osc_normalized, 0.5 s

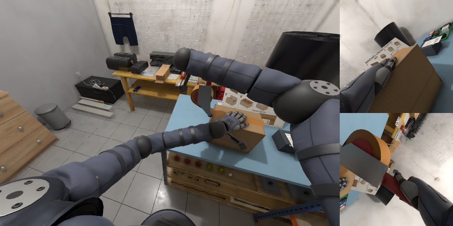R 658 -55 1193, 24 -95 -21, 94 28 -21, 0, tips 64 98 76, 21 42 78, 5 42 75, -12 40 70, -28 42 66. L 596 -178 911, 37 -25 -90, -74 50 -44, 30, tips 55 -104 74, 27 -144 96, 5 -154 101, -17 -145 97, -40 -122 85. Base. Head 17 43. Camera 128 27 1397, 70 22 -68, 30 -96 0

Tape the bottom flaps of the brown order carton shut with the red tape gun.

[0.012, -0.088, 0.084, 0.142, -0.015, 0.001, 1.00, 0.000, 0.000, 0.000, 0.000, 0.000, 0.000, 0.000, 0.000, 0.000, 0.000, 0.000, 0.000, 0.000, 0.000, 0.000, 0.000, 0.000, 0.000, 0.000, 0.000, 0.000, 0.69, -0.016, -0.006, 0.006, 0.004, -0.004, -0.005, 0.000, 0.000, 0.000, -0.007, 0.005, 0.003, 0.000, -0.012, -0.010, 0.000, 0.000, -0.001, 0.000, 0.000]
